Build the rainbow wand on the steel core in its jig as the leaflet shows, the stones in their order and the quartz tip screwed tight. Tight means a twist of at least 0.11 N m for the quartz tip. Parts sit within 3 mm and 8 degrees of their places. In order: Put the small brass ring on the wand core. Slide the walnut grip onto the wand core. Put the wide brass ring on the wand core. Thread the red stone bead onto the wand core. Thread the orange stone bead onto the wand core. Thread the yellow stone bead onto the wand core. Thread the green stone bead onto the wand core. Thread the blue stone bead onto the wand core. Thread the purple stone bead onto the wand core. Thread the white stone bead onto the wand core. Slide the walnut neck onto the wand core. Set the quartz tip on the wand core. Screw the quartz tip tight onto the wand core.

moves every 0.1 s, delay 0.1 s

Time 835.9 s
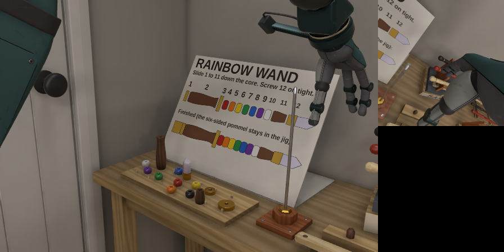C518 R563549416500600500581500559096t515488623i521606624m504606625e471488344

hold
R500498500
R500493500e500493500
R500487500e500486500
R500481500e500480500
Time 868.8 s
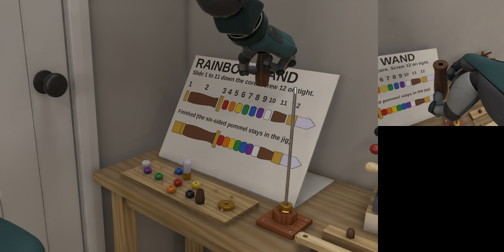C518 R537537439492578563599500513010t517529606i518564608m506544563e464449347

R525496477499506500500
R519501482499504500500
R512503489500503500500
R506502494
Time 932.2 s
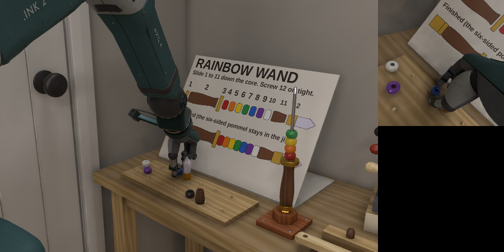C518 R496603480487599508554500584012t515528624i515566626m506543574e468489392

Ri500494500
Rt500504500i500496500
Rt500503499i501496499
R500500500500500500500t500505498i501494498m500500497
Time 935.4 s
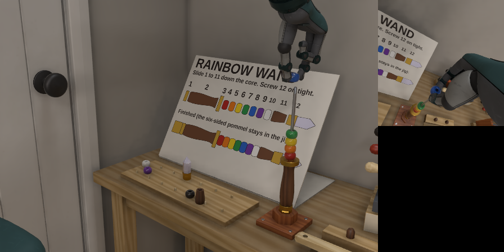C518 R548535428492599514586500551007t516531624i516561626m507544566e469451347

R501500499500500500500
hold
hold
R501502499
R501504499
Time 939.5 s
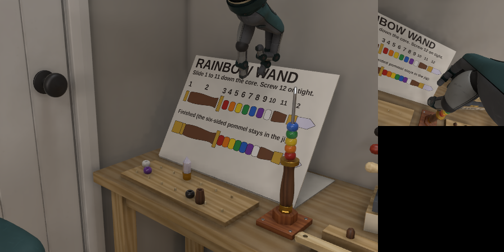C518 R529537441488597521584498555017t515525625i515569626m507544574e463449349

R461532528504497503500
R462532527505497503500
R462532527505497503500
R461532526504496503500
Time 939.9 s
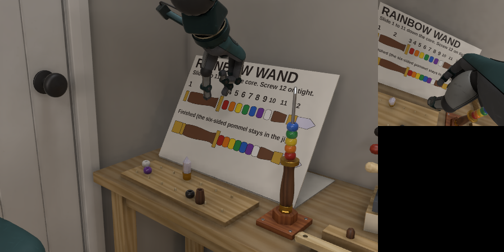C518 R513550452483595526581498559017t515525625i515569626m507544574e462452357

R462532527504496503500
R462533527504497504500
R462533526504497504500
R463534525504497504500
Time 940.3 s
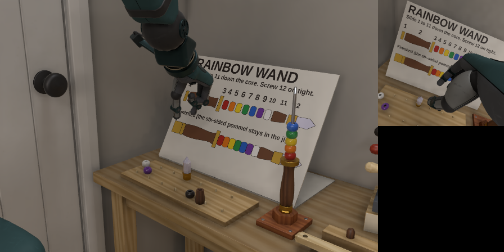C518 R498563463478593530578498563017t515525625i515569626m507544574e462458367

R465535524504497504500
R470536520504498503500
R476535517503499503500
R480534513503500503500
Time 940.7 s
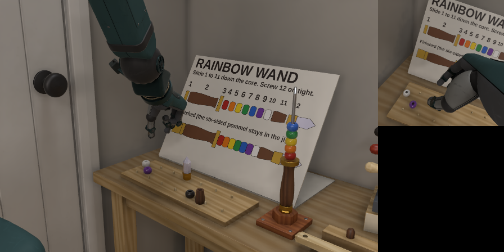C518 R484578473472590534575499566017t515525625i515569626m507544574e460467379

R484533511503500503500
R488531508502501503500
R491527506502501502500
R494518504
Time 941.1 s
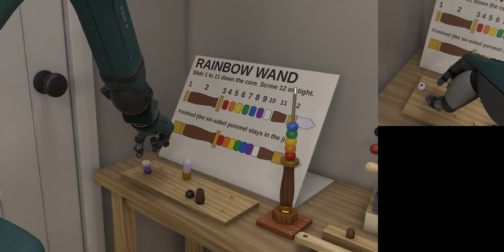C518 R477592478468587537576500565017t515525625i515569626m507544574e459477387

R497510502
R499504501500500500500
hold
hold
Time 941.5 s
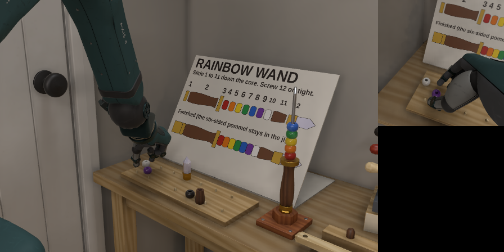C518 R475597479467587538576500565017t515525625i515569626m507544574e459481390

hold
R503505502
R506510505
R506512505
R503511502
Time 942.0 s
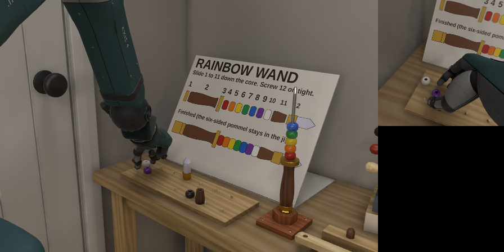C518 R476599480467587538576500565017t515525625i515569626m507544574e460483391

R501508500
R500506500
hold
hold
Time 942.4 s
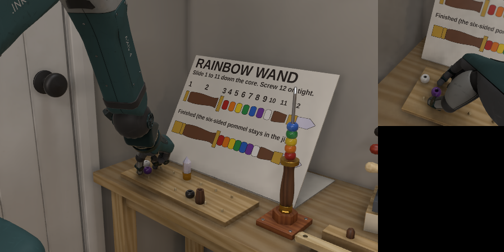C518 R477603481468587538576500565017t515525625i515569626m507544574e461486393

R501501500500500500500t500506500i500494500
hold
Ri500493500
Rt499505500i500493500
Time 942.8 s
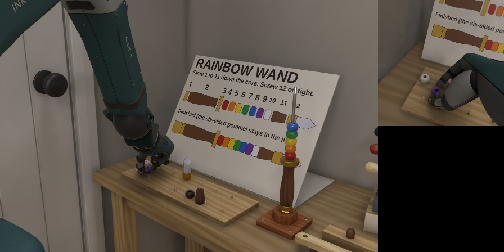C518 R477603481468587538576500565010t516529625i516565626m507544574e461486393

Rt499505500i500493500
Rt499502499i500496499
Rt500506498i501493497m500500498
Rm500500497
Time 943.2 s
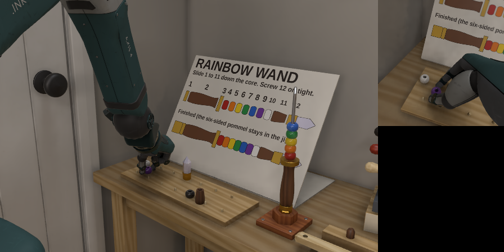C518 R477603481468587538576500565008t516530625i515562626m507544574e461486393

Rt500508498i501492498m500500497
Rm500500497
R500499500m500500497
R500496500
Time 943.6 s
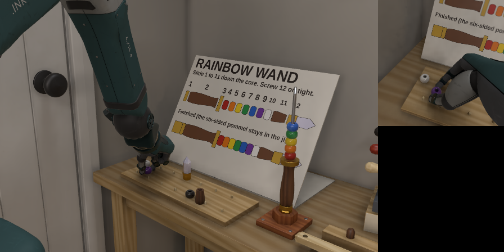C518 R477603481468587538576500565007t516530625i515561626m507544570e461486393

R500491500t500506498i501494498m500500497
R502483498t501506499
R506477495500501500500m500500499
R516472487500504500500
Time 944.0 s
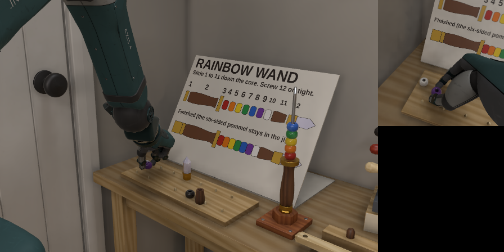C518 R478598481468587538576500565007t515530625i515561626m507544567e460483391

R526468480500506500500
R533466475500507500500
R535465474500507500500
R535465474500508500500
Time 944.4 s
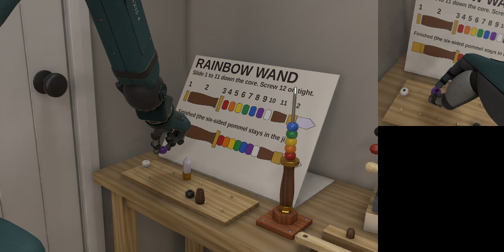C518 R488585472471587541581500558007t515530625i515561626m507544568e463473383

R535464473500508500500
R535465473499508500500
R536465473499508500500t501507498
R536465473500508500500t501508498i501493498m500500499
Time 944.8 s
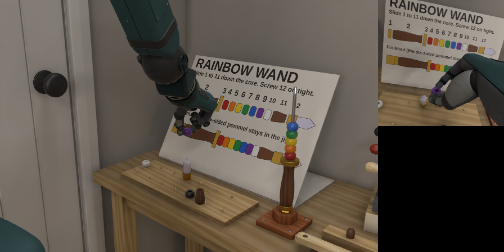C518 R503570461476586544587500549007t515530625i515561626m507544568e465462371

R536465473500508500500
R536465473499508500500
R536465473499508500500
R536465473500508500500
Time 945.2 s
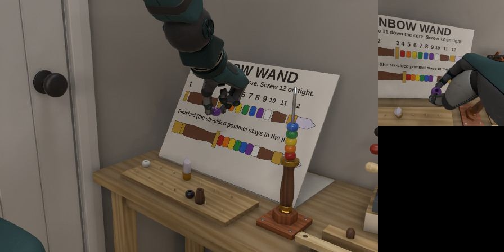C518 R517555450481587546593500538007t516531625i515561626m507544567e465454359

R536465473500509500500
R537465472500509500500
R537467472500508500500
R535474473500508499500
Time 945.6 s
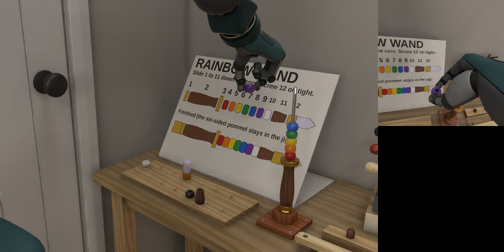C518 R532541439487586549597500526007t516531625i515561626m507544567e464449349

R533482475500507500500
R529492478499506500500t501507499i501494499
R524499482500505500500t501506499
R516502487500504500500m500500501
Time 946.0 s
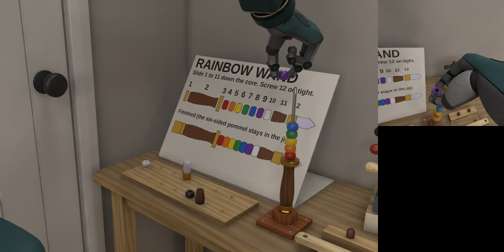C518 R545534430492587549599500516007t516531625i515561626m507544567e464448344

R510503492
R505502496
hold
R500500499500500500500
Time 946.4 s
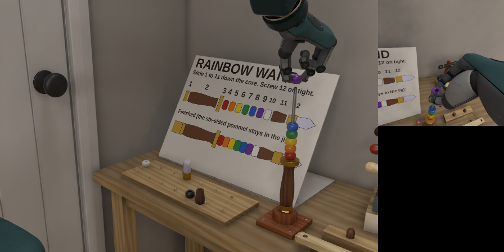C518 R548535427493587549599500513007t516531625i516561626m507544568e466448343

hold
hold
R501502500
R501504500
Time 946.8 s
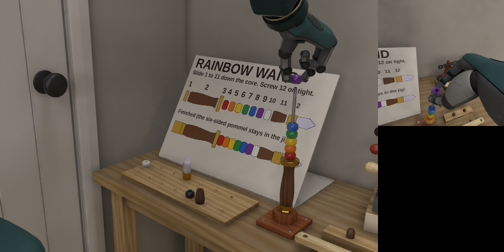C518 R548536427493587549599500513007t516531625i516561626m507544568e466448343

R501506500
R500508499
R500514499
R500520500
